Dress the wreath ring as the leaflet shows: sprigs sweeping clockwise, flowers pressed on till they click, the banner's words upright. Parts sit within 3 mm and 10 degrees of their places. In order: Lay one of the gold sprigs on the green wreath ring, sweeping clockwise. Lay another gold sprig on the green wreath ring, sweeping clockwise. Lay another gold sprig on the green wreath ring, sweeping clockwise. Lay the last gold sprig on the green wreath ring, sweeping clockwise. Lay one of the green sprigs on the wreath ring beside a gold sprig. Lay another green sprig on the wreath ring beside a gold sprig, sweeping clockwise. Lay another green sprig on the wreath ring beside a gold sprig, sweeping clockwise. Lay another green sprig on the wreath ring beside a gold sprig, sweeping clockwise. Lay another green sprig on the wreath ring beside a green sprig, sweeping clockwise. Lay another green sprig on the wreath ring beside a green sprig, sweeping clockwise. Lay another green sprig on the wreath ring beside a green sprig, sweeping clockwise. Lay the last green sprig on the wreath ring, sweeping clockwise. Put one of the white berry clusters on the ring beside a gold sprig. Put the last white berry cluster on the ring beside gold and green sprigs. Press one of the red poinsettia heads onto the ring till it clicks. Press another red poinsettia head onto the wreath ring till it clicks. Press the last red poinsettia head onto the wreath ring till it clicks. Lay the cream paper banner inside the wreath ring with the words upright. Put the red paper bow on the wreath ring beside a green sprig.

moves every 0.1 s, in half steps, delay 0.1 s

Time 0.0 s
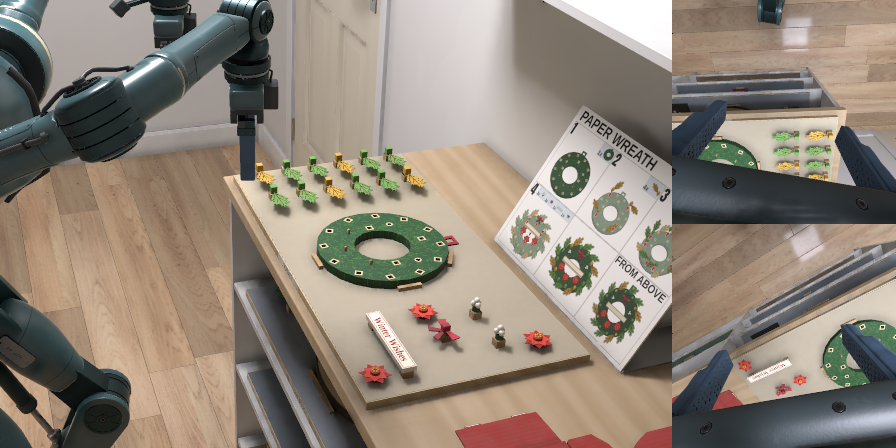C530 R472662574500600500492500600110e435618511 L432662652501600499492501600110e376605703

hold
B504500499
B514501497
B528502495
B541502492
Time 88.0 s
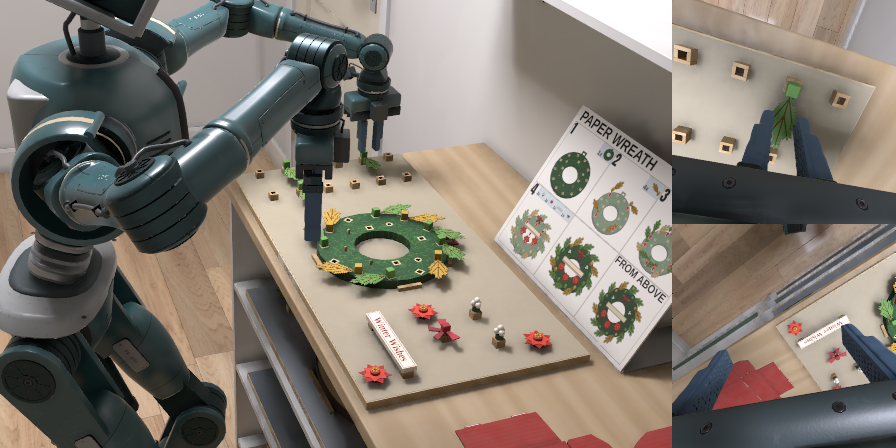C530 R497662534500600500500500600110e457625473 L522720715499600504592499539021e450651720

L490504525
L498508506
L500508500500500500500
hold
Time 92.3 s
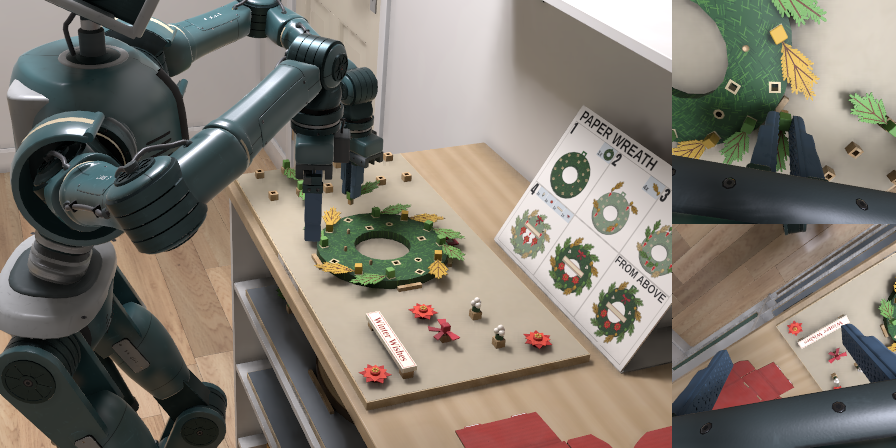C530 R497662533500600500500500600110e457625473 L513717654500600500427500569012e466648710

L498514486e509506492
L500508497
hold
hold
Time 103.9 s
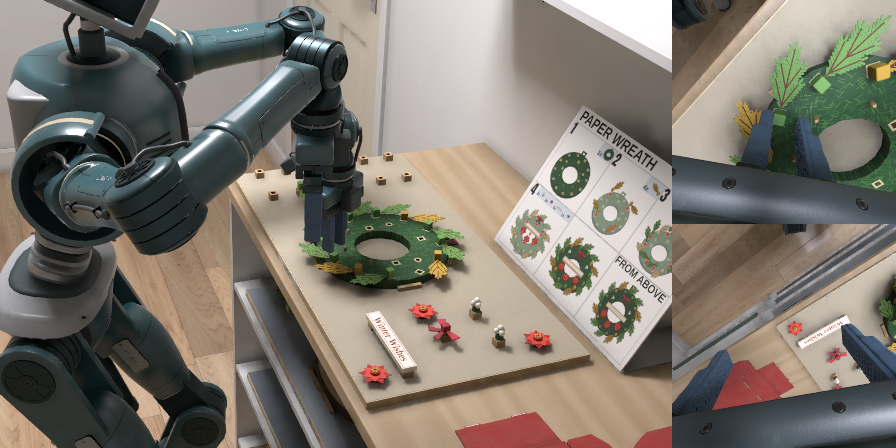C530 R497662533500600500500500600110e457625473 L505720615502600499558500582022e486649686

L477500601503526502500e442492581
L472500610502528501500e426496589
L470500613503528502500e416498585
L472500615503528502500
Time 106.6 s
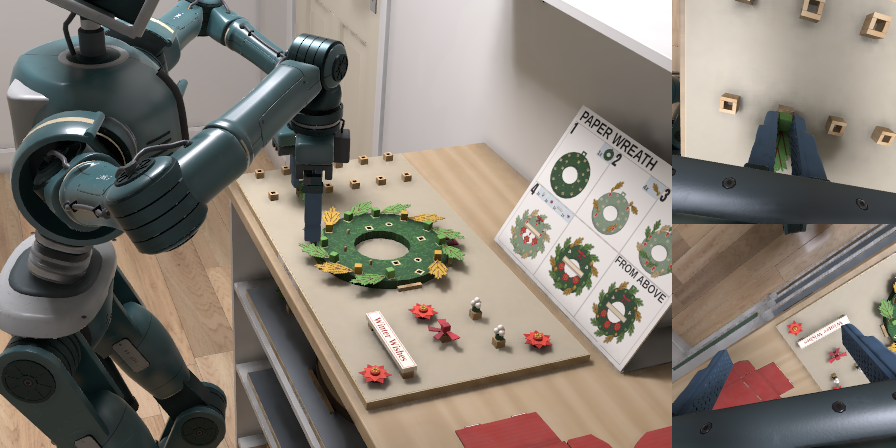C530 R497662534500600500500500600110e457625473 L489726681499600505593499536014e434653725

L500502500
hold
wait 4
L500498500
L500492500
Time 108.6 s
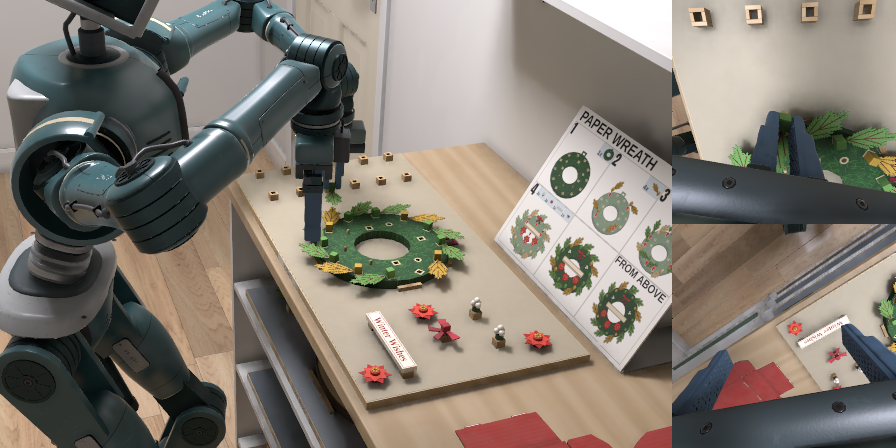C530 R497662534500600500500500600110e457625473 L506715658499600503600501506012e458647716

L566500409497534500500e585492424
L566502409497534500500
L566502409498532499500
L564500411498532499500
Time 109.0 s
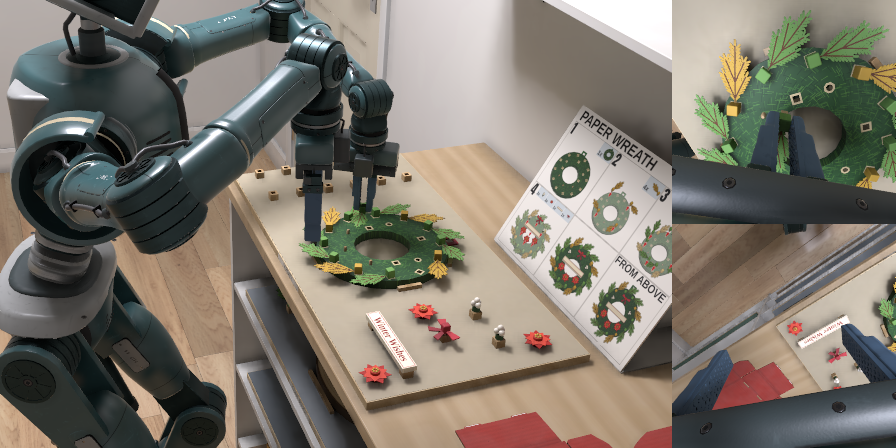C530 R497662534500600500500500600110e457625473 L520716638499600502598501481012e477645699

L567500410498534499500
L566502412498534499500e547510407
L564506415498532499500e539508404
L559510421498528499500
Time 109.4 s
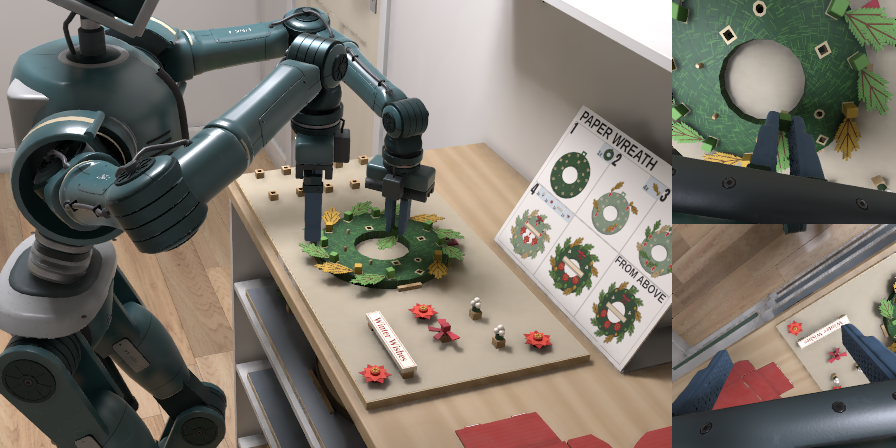C530 R497662534500600500500500600110e457625473 L535716618500600501590501457012e489648679

L544516440498522499500
L531520461498516499500
L516518482
L506512495
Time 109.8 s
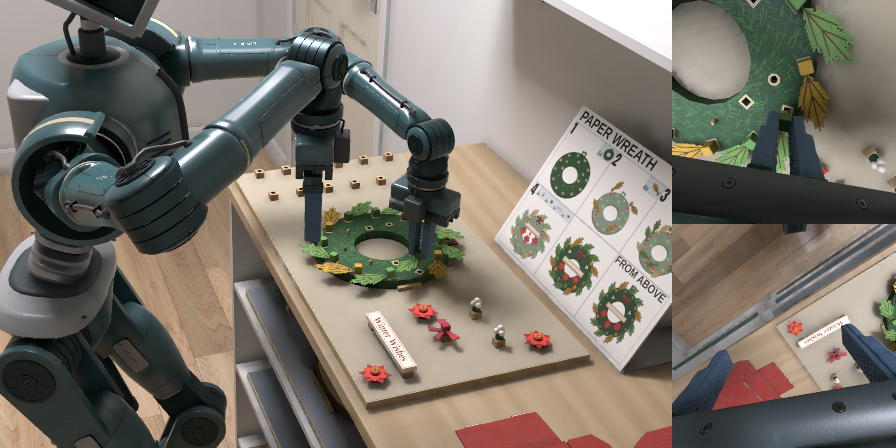C530 R497662533500600500500500600110e457625473 L543719606500600500583500444012e495651662

L502506501
hold
hold
hold
hold
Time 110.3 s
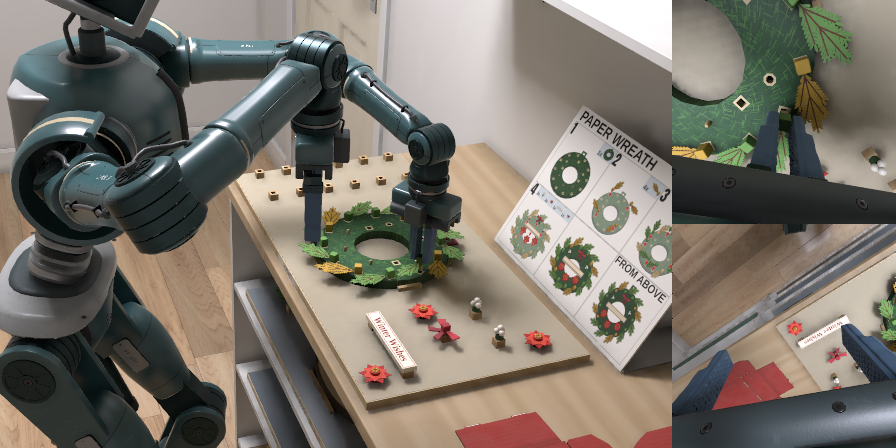C530 R497662534500600500500500600110e457625473 L543721606500600500583500444012e495653661

L500500500501502498500
hold
L500504500
L500510500
L498512499
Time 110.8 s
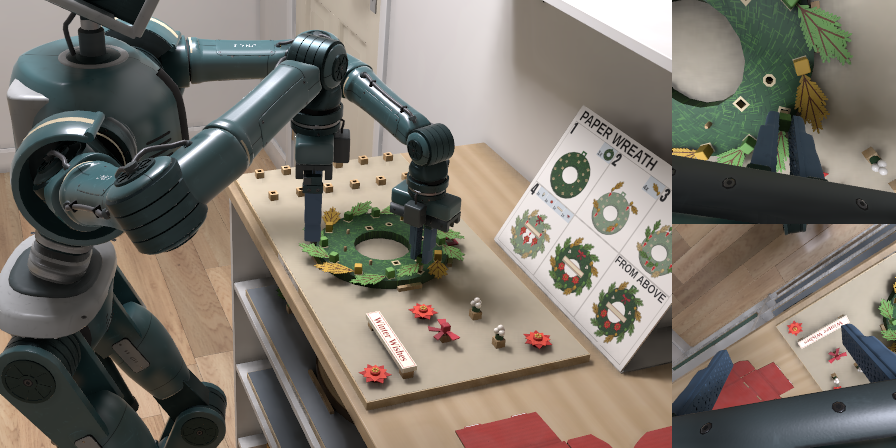C530 R497662534500600500500500600110e457625473 L543721606501600501582500443012e495653661

L498512499
L500512500
L500512500
L500510500
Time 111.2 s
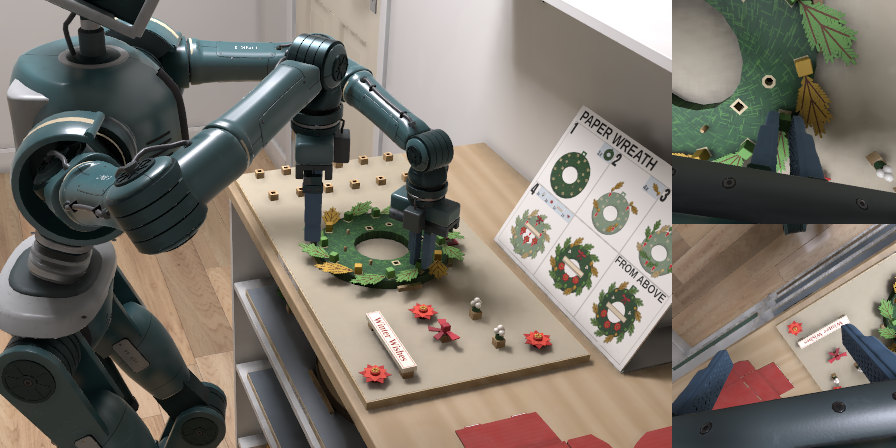C530 R497662534500600500500500600110e457625473 L543724606501600501582500443012e495654661

hold
hold
L500500500498500499510
hold
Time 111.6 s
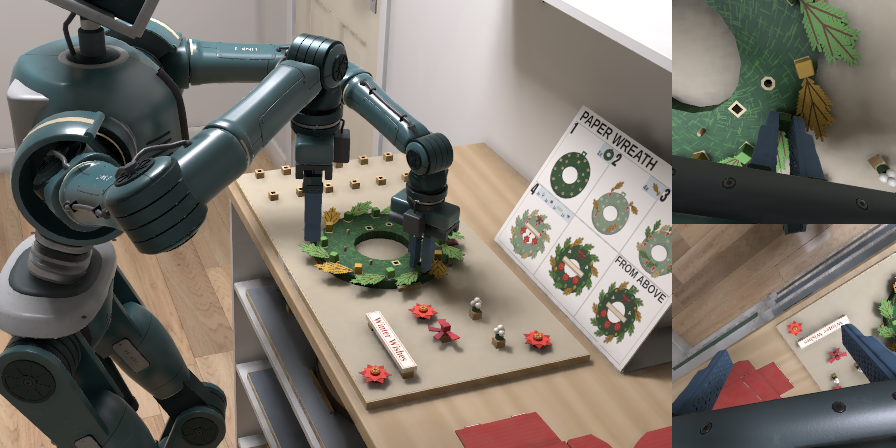C530 R497662534500600500500500600110e457625473 L543725606501600501583500443012e495655661

hold
hold
hold
L500490500
L500474500500500500506
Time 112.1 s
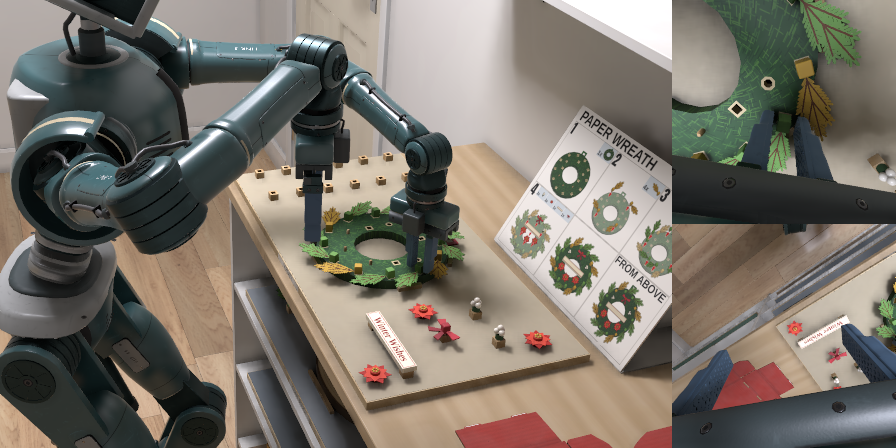C530 R497662534500600500500500600110e457625473 L543725606501600500582499443022e495655661

L499462512
L495462532502498501500e493474532
Re500500500 L493466558500494500500e487472553
L489470585500492500500e478476577
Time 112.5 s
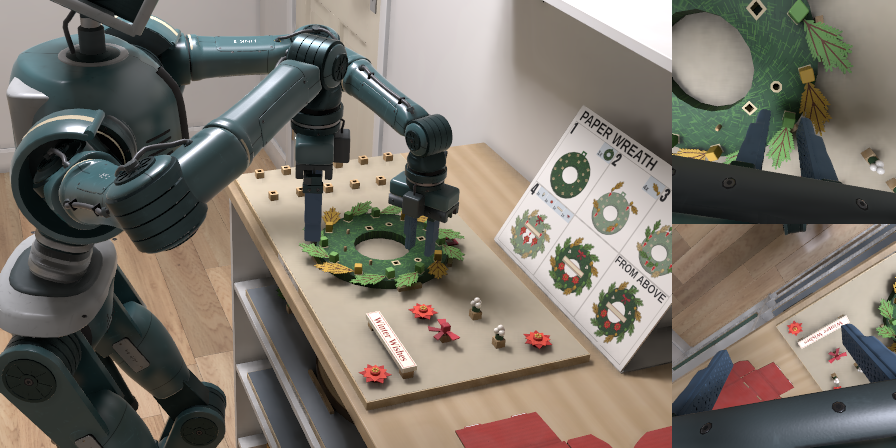C530 R497662533499600500500500600110e457625473 L543717610501600501583499444028e494651665

L486484603499492502500e470486588
L485492610499492502500e465492587
L483500613499492502500e458500586
L484500615499492502500e452496582
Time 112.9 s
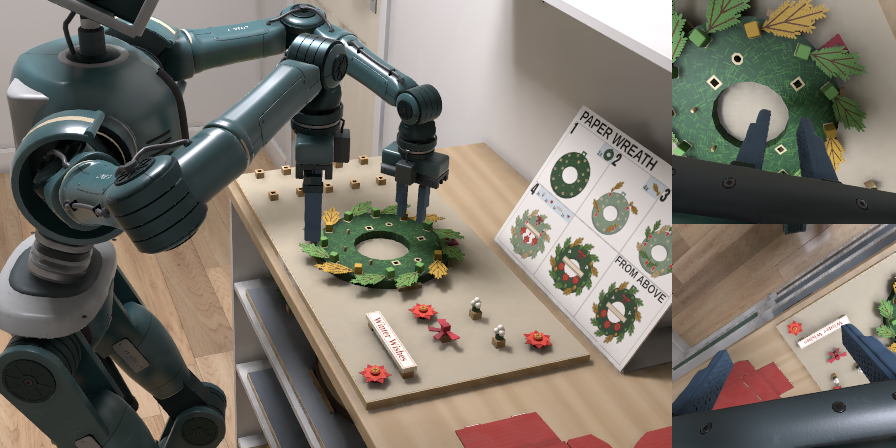C530 R497662534500600500500500600110e457625473 L540714633501600500586499450028e488647683

L484500609500492503500
L486498603502492501500
L488500587500494500500
L491502564500496500500
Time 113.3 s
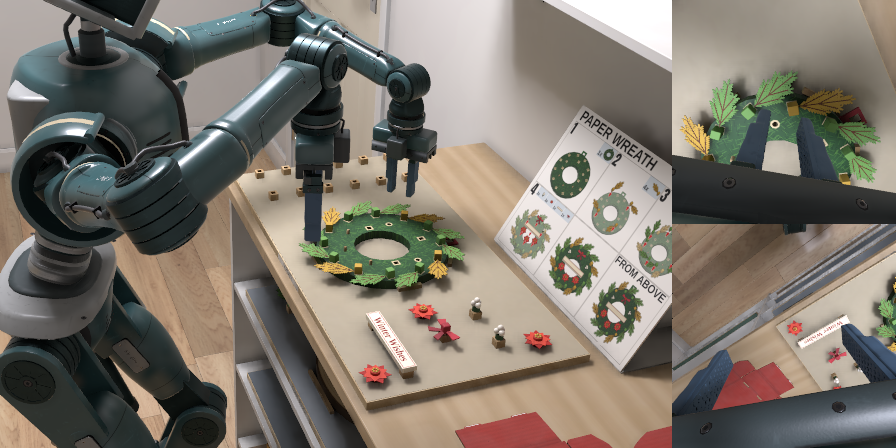C530 R497662533500600500500500600110e457626473 L536714656501600500589499455028e477647699

L495502536
L499500514
hold
hold
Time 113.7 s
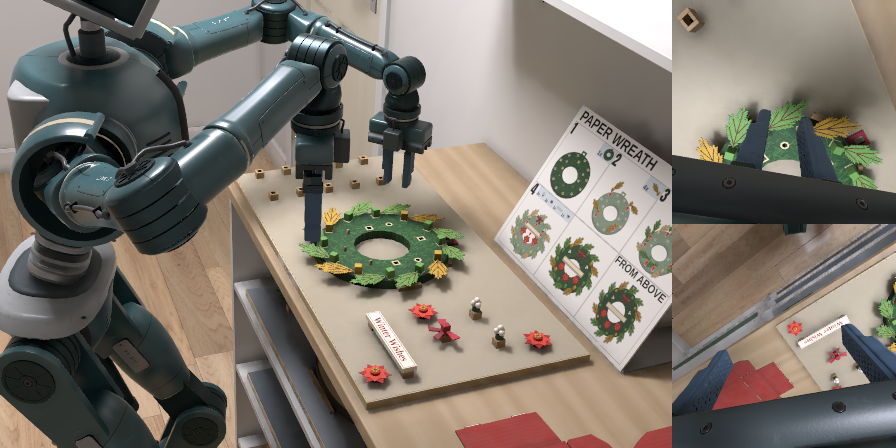C530 R497662534500600500500500600110e457626473 L535714663501600499590499456028e473648704

hold
B500499499
B502495496
B505490493
B508484489
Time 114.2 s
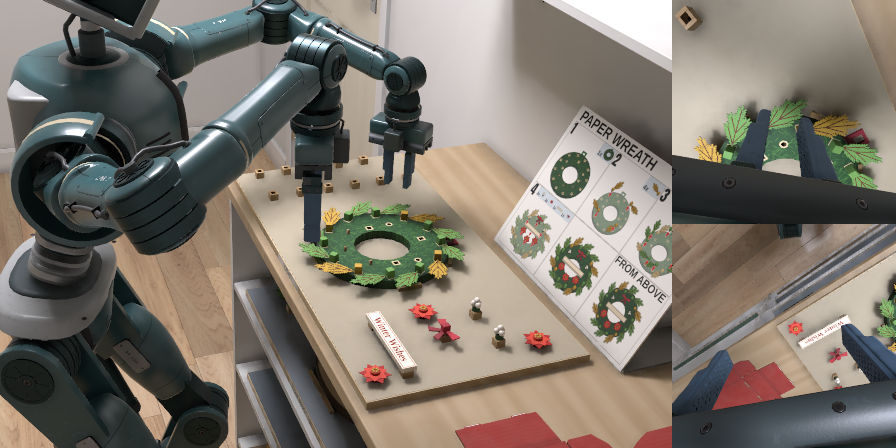C530 R497662533500600500500500600110e457626472 L536714662501600499590499456028e474648703

B510480485
B512476482
B514472480
L500500500 B516469477
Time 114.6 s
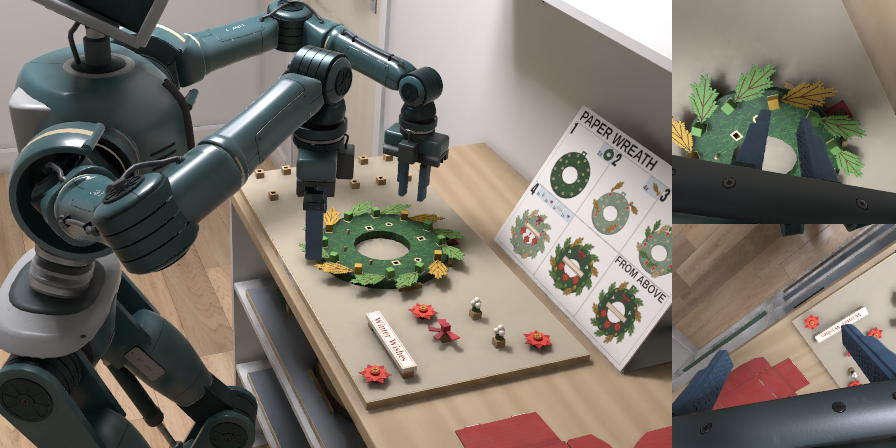C530 R498662520500600500505500600110e456626462 L543714648501600499588499452028e483648692

B517466475
B518464474
B518463473
B519463473
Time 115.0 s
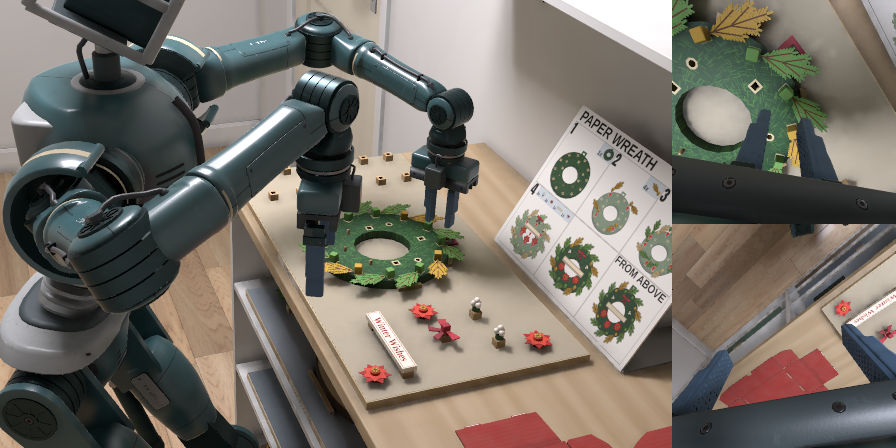C530 R500662499500600500512500599110e453626444 L554714623501600500584499445028e497648671

B519463473
B518464474
B517466475
B516468476
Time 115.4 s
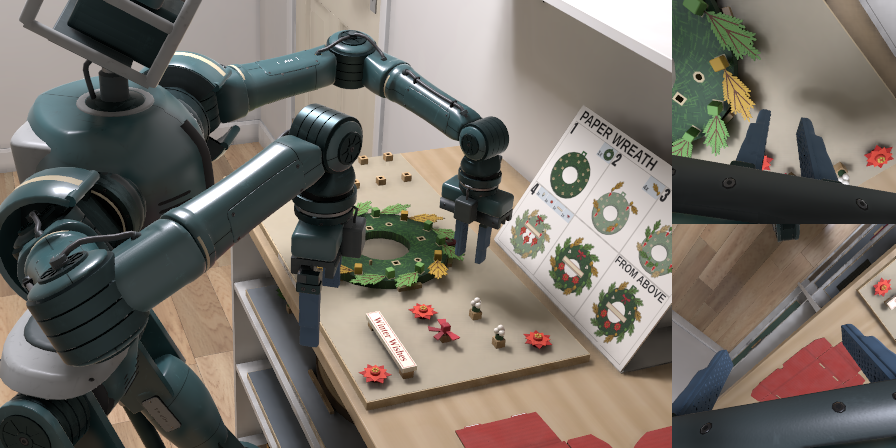C530 R500662475500600500520500598110e449626424 L564714594501600500579499439028e511648647

B514471478
B513474481
B511479484
B509483487
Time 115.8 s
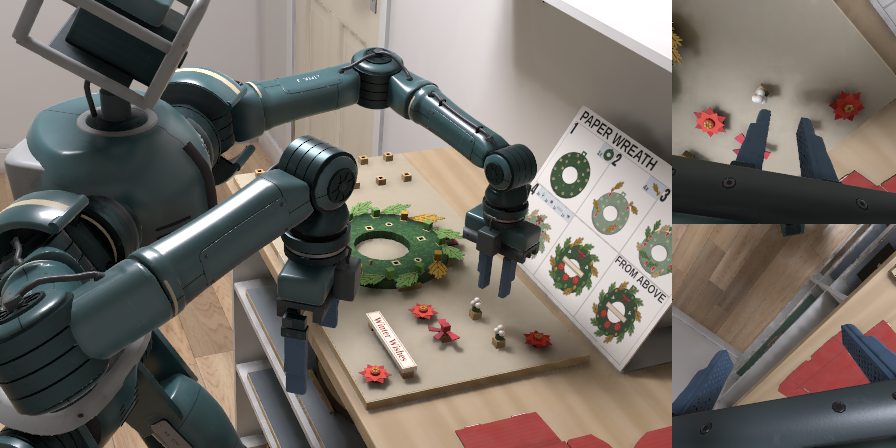C530 R499662456500600500527500596110e444626409 L570714570501600500575499434028e521648627

B506488491
B504492495
hold
hold
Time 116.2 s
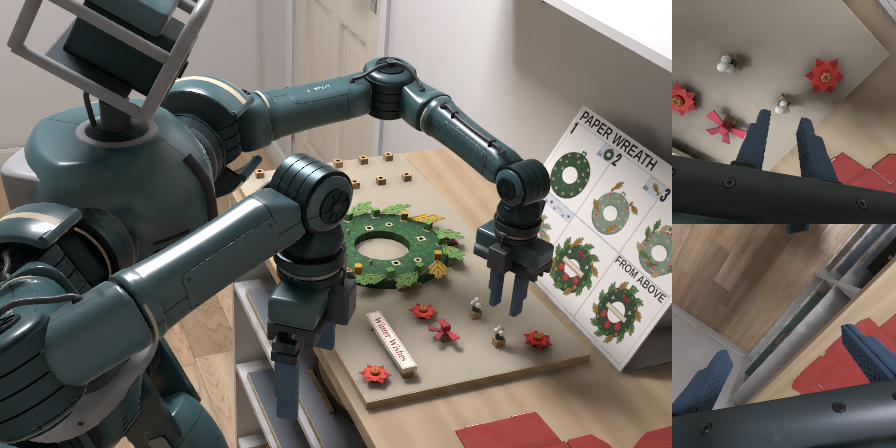C530 R497662447500600500530500596110e441626402 L572714560501600500573499431028e525648618

hold
hold
hold
L498512499500498500500
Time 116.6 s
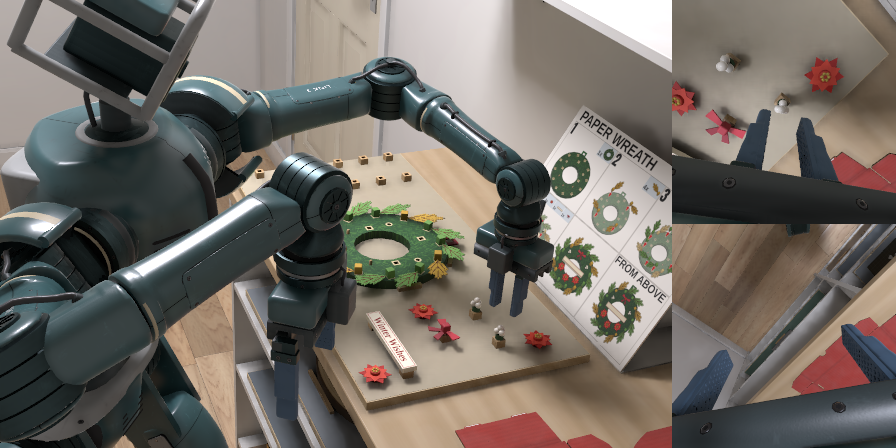C530 R498662448500600500530500596110e442626402 L572714560501600499573499431028e525648618

L496524499500494500500
L496528499500494500500
L497528498500494500500
L498532499
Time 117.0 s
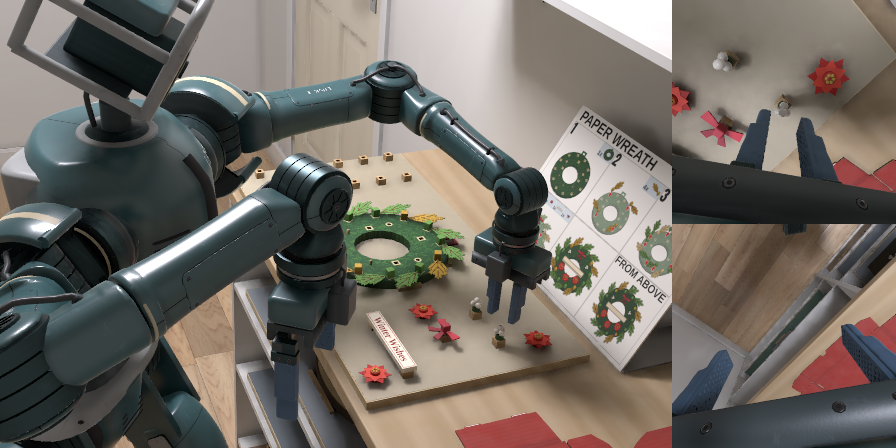C530 R498662447500600500530500596110e442626402 L572718560501600499575499434028e525650618

L500536500
L500536500
L500528500500500500497
L498516499
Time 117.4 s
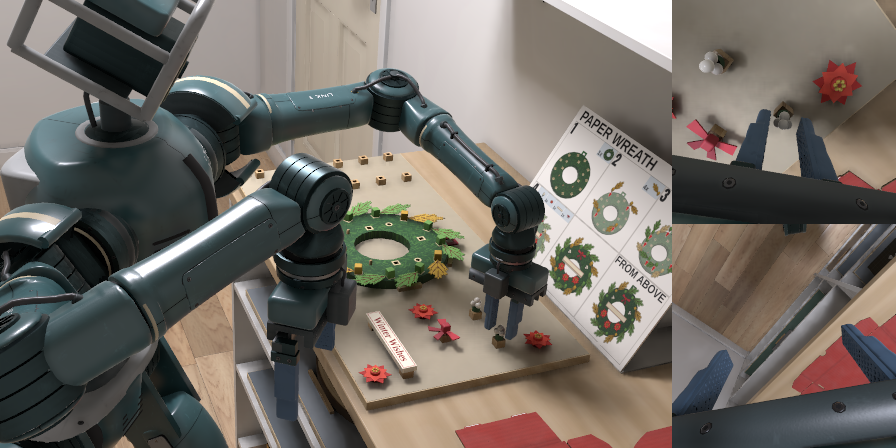C530 R498662447500600500530500596110e442626402 L572725560501600499576499435028e526653617

hold
L500500500500500500497
hold
L500498500500500500497
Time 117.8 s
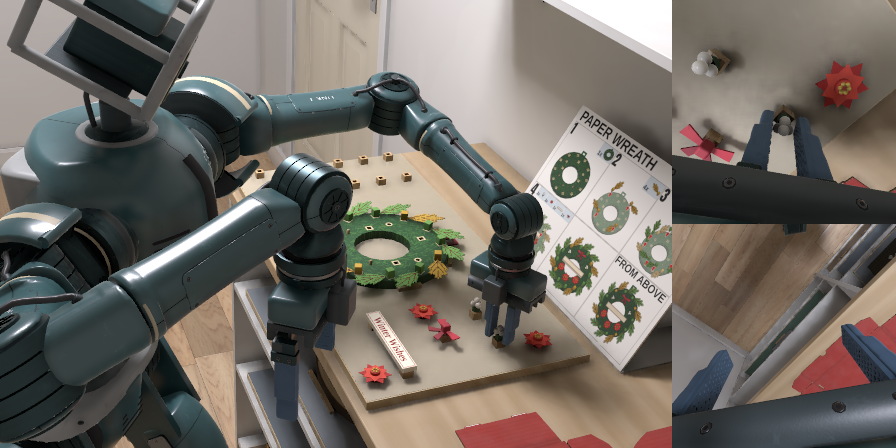C530 R498662447500600500530500596110e442626402 L572727559501600499576499435022e526654616

hold
L500500500500500500497
hold
L500500500500500500497
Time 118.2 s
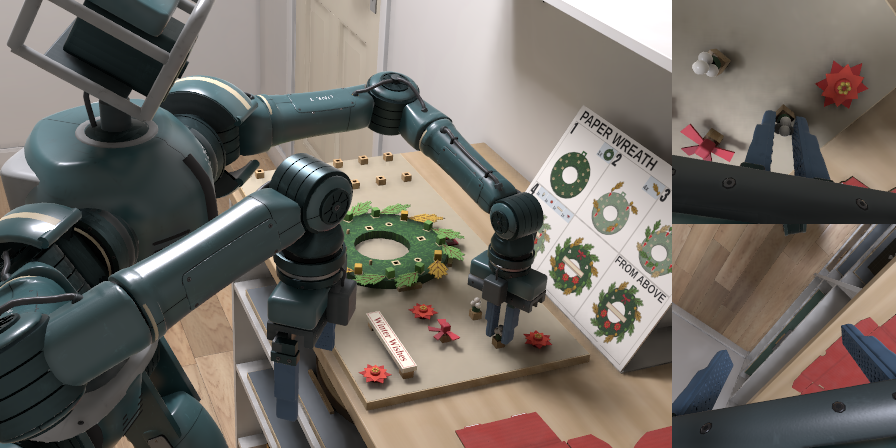C530 R498662447500600500530500596110e442626402 L572727559500600499576499435018e526654616

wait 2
L500496500
L502492501
L502484501
L500478500
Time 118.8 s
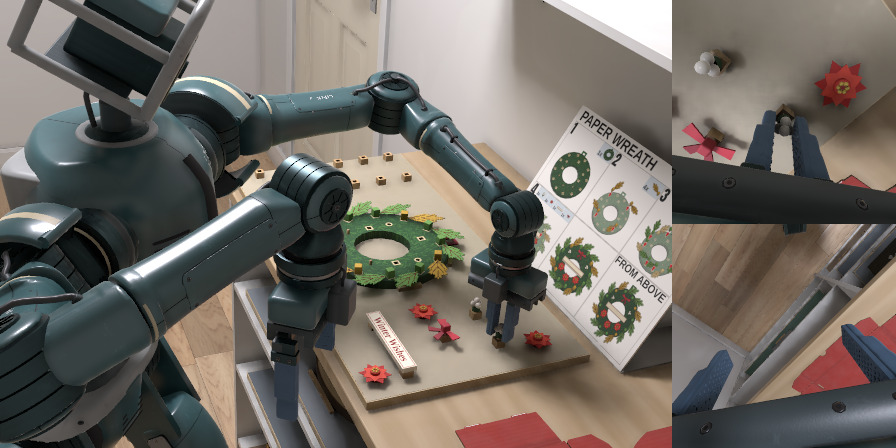C530 R498662447500600500530500596110e442626402 L572726560500600500576499435018e526654617

L500470500
L498464503e498476503
L491462518e489476517
L479464540
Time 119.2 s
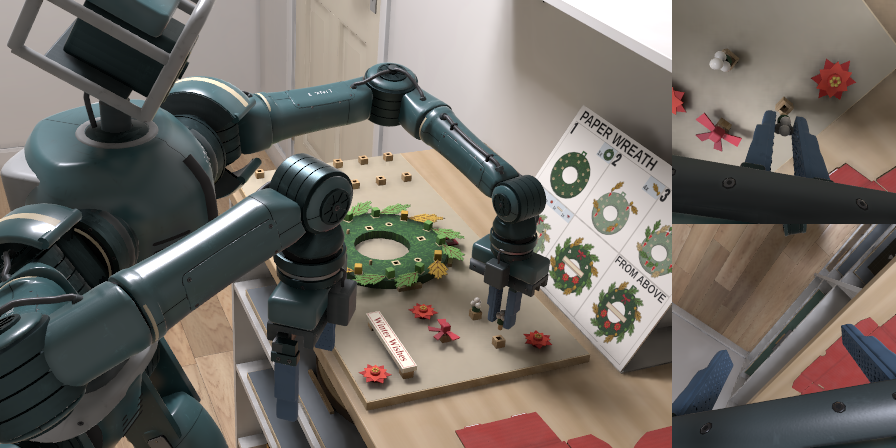C530 R498662447500600500530500596110e442626402 L571719560501600499576499435018e525650617

L466476567500498500500
L456486590
L447496603500498503500
L444500608
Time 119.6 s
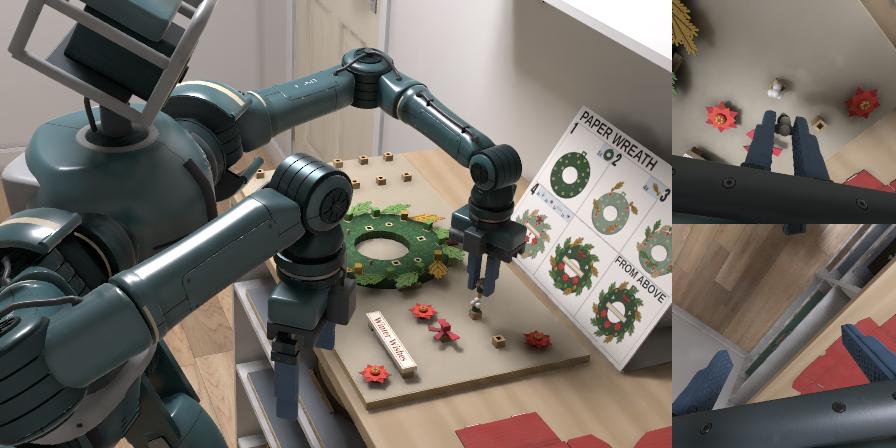C530 R498662447500600500530500596110e442626402 L563714576501600499577499436018e516649631

L442500610e410508580
L444500608
L446506605500498500500
L449514595
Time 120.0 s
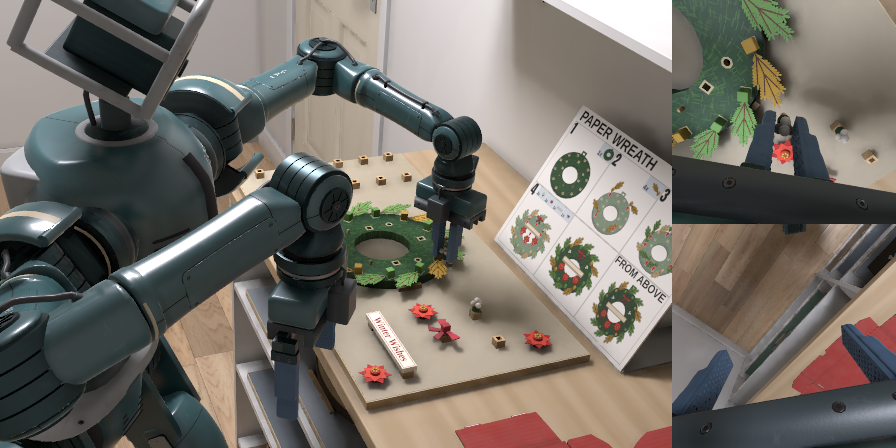C530 R497662447500600500530500596110e442625402 L551715600500600499577499436018e497651648

L461518576
L473522550
L488522526
L497516508
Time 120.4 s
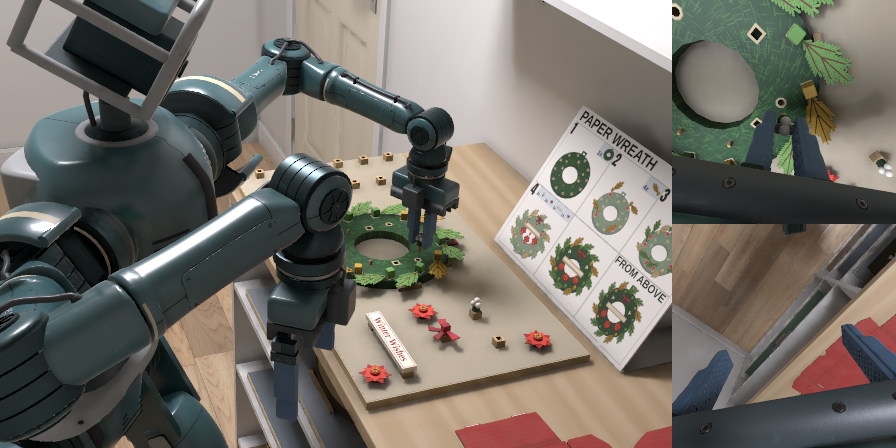C530 R497662447500600500530500596110e441625402 L543719615500600499577499437018e481654655

hold
hold
hold
L500502500
L500506500498502499500
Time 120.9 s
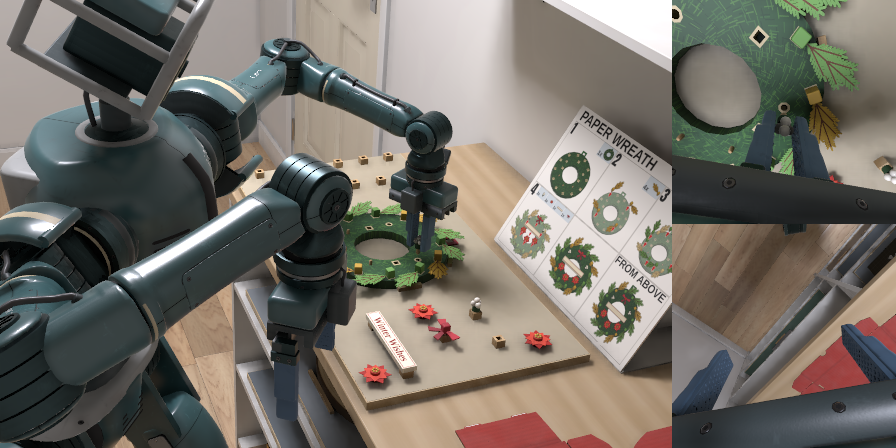C530 R498662447500600500530500596110e441625402 L543720615500600499577499437018e480655655

L500510500497504498500
L502510501498504496500
L500510503
L500510500
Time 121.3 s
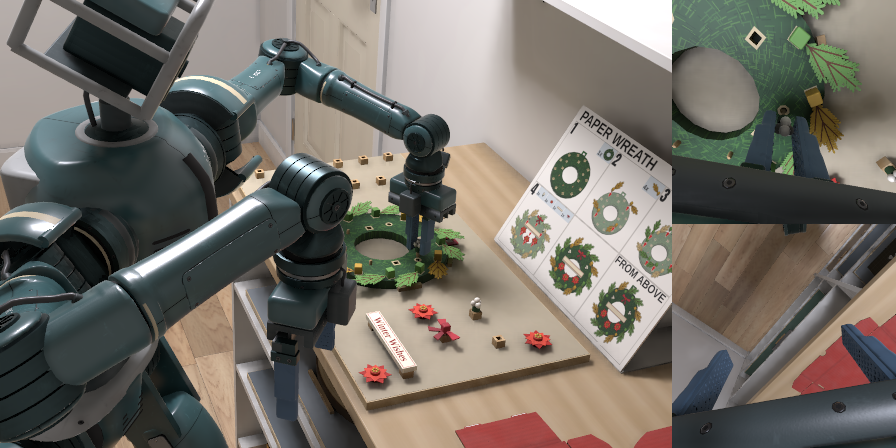C530 R498662447500600500530500596110e442625402 L543722615502600498576497435018e479655656

L500510500
L500512500
L500512500
L500512500
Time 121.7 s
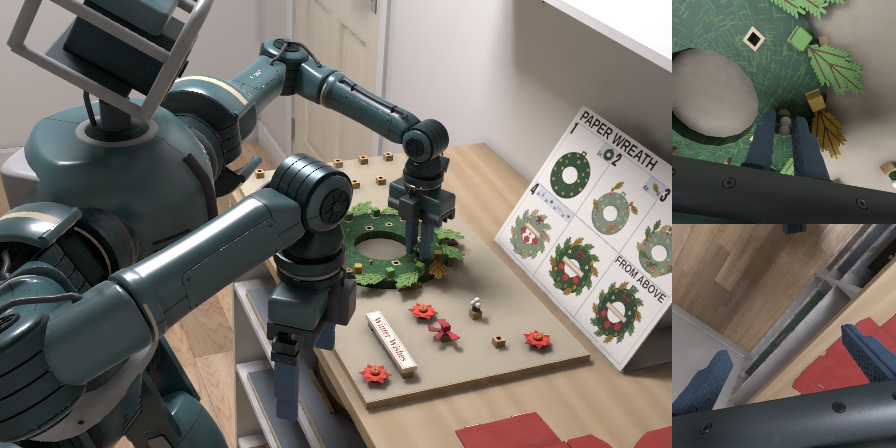C530 R498662447500600500530500596110e442625402 L543725615502600498576497435018e480655656

L500512500
L500508500
hold
L500500500
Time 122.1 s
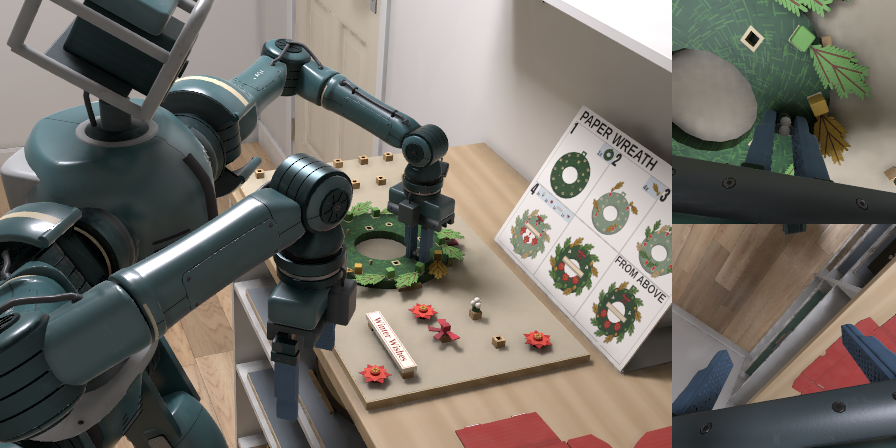C530 R498662447500600500530500596110e442625402 L543727615502600498576497435018e480655655

hold
hold
L500500500498500499510
hold
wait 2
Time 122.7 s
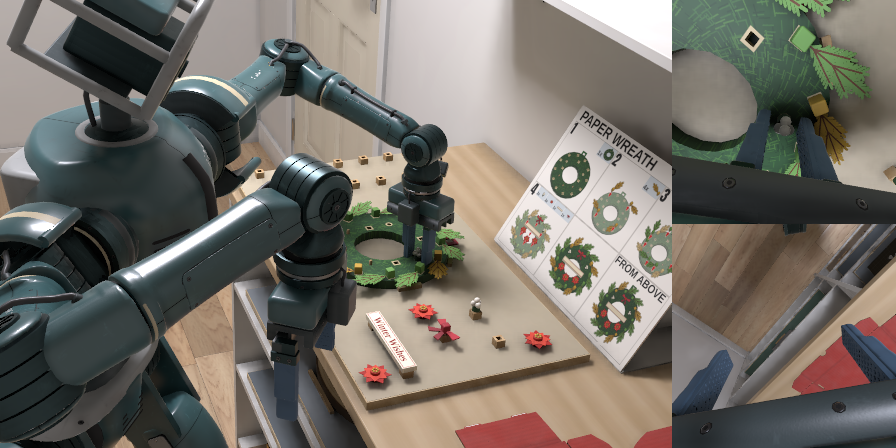C530 R498662447500600500530500596110e442625402 L543727615503600498576496435028e480655656

L500484500
L500454500
L506448489
L514468475502500501500
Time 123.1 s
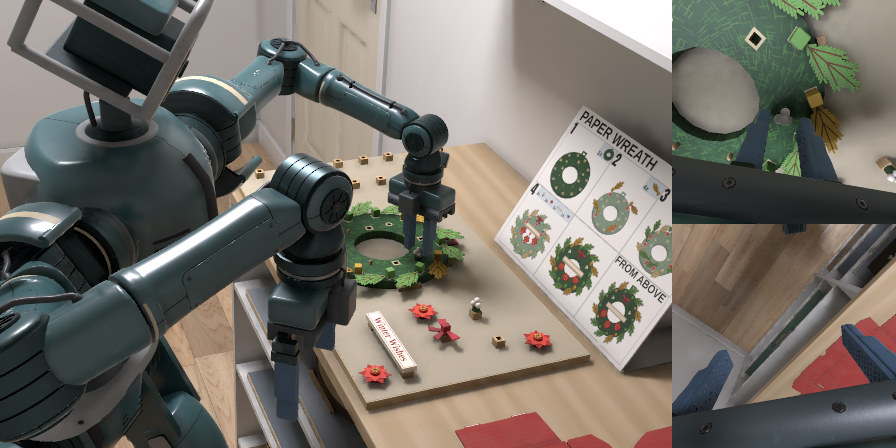C530 R498662447500600500530500596110e442625402 L543720615503600497576496435028e479655656

L529490457
L542498434
L550500417502500501500
Re500502500 L554502411e595482447
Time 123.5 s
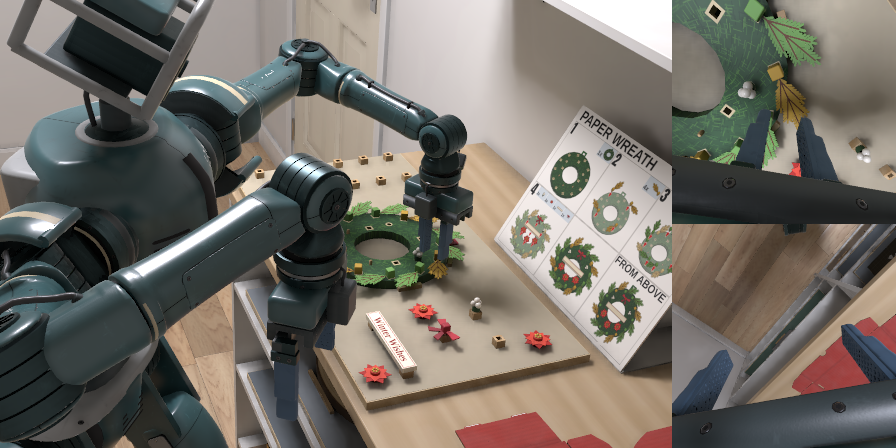C530 R498662447500600500530500596110e442625402 L550718604502600498576497435028e489653652

L556502409502500501500
L555500413502500501500
L542502429
L532500446500500500500
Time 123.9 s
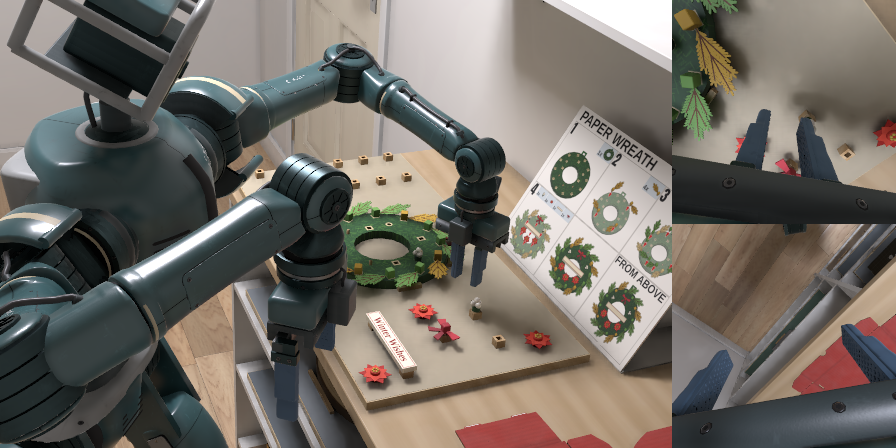C530 R498662447500600500530500596110e442626402 L562718584500600500576499435028e508650639

L519502469
L508506486
L501508498
hold
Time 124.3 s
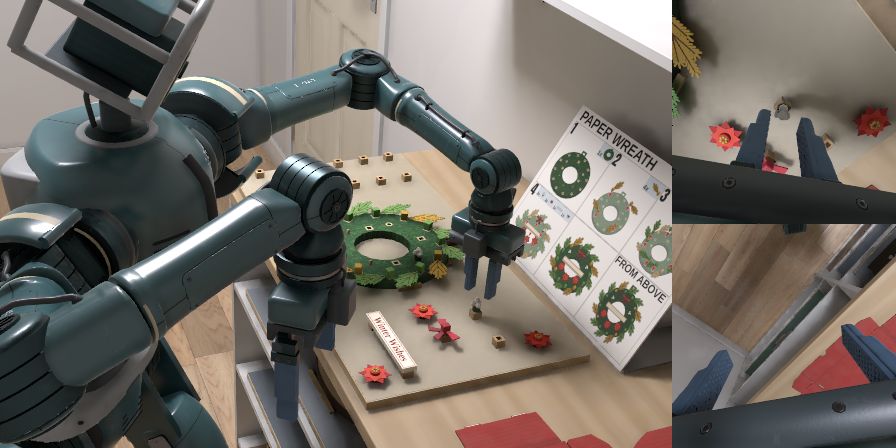C530 R498662447500600500530500596110e442626402 L565719579500600500576500435028e515650633

hold
hold
L498518499500496500500
L498534499500492500500
L497538500500494500500
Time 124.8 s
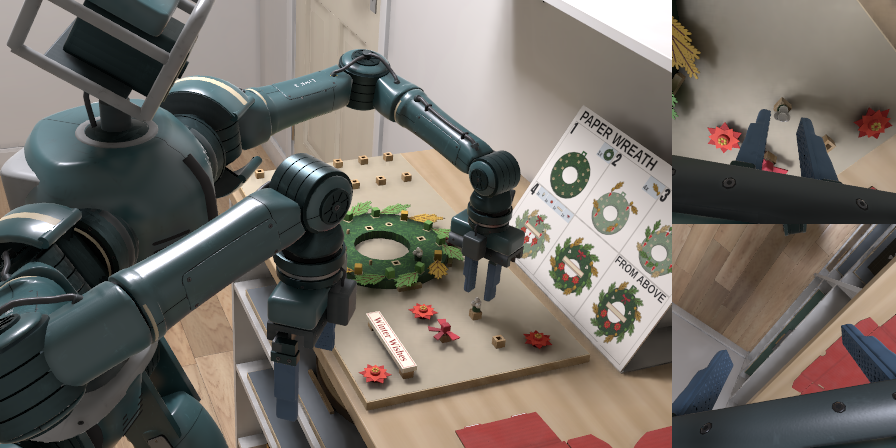C530 R497662447500600500530500596110e442626402 L565721579501600500577499436028e515651633

L500530500500498500497
L500518500
hold
L499500502500500500497
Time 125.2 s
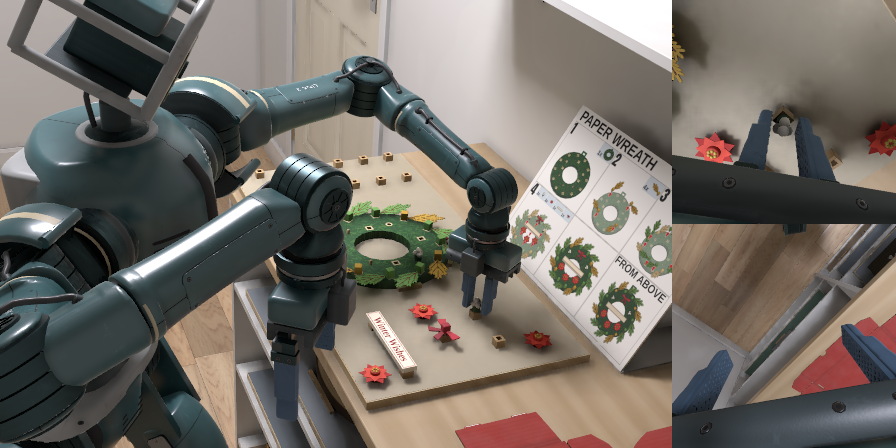C530 R498662447500600500530500596110e442626402 L565727578500600500578499438025e516653632

hold
L500500500500500500497
hold
L500500500500500500497
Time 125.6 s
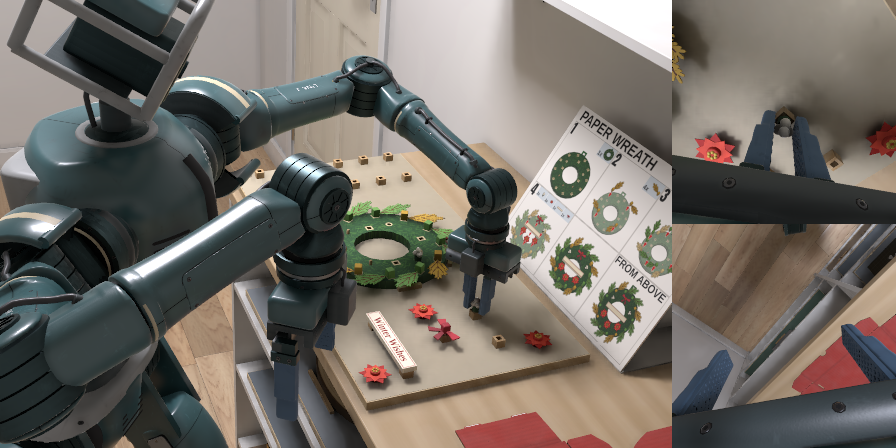C530 R498662447500600500530500596110e442626402 L565727579500600500578499438019e515653632

L500500500
L500500500500500500497
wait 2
L500496500
L500492500
L500484500
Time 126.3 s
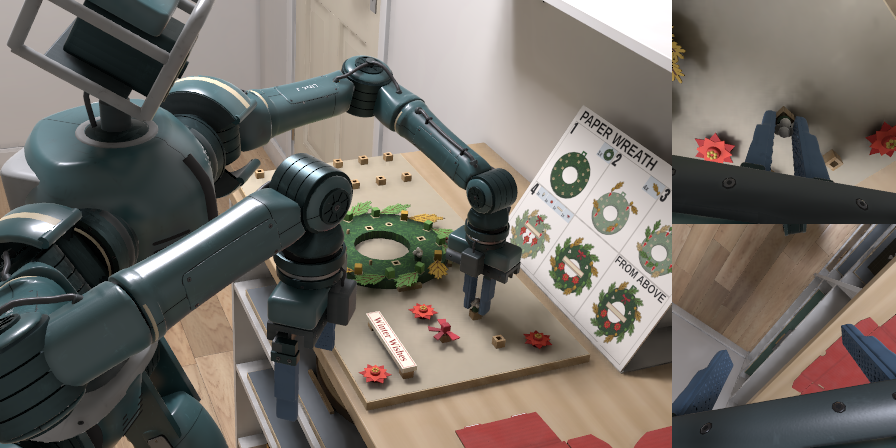C530 R498662447500600500530500596110e442626402 L565727579500600500578500438018e515653632

Re500500500 L500478500e499486502
L501468498
L499462502
L491462518
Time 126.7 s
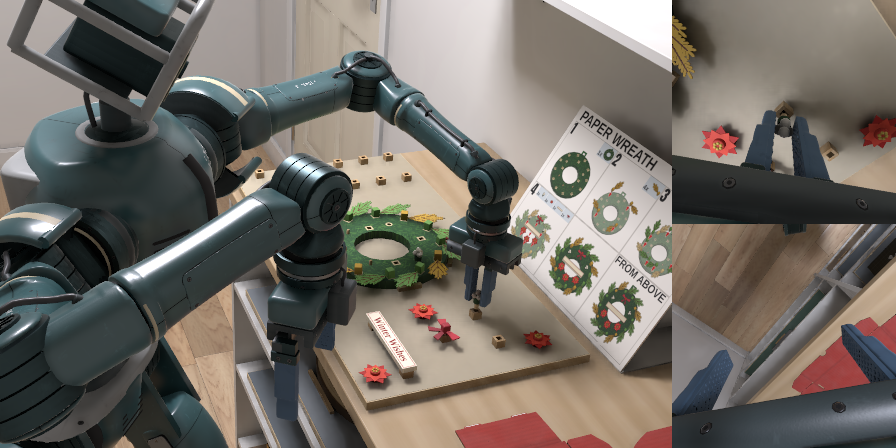C530 R498662447500600500530500596110e442626402 L565722579500600500578499438018e515651632

L481466541
L467478568
L457490588
L450496603
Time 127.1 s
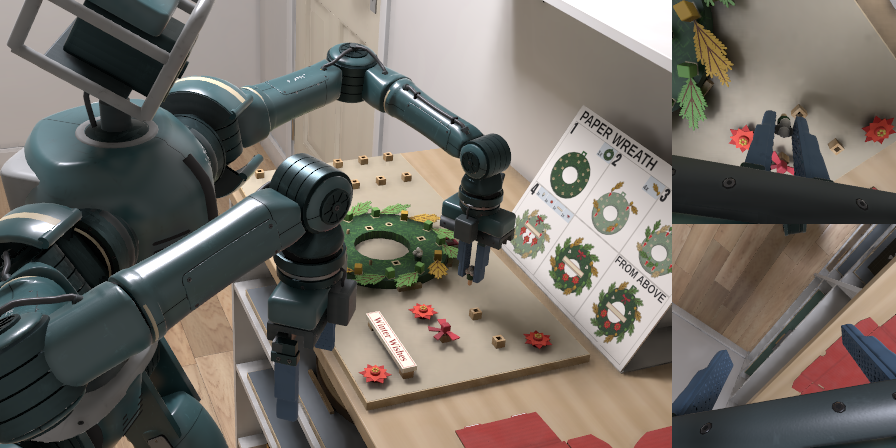C530 R498662447500600500530500596110e442626402 L561715587501600500578499438018e508650640

L448498609
L446500612
L446500612499502502500
L444500611
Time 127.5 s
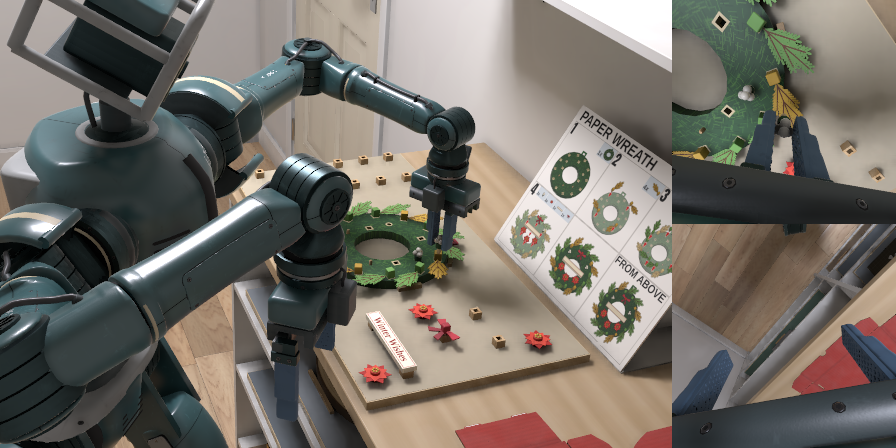C530 R498662447500600500530500596110e442626402 L550715610501600499578499438018e487653653

L444502611e400524524
L448508606
L453514596
L464526576
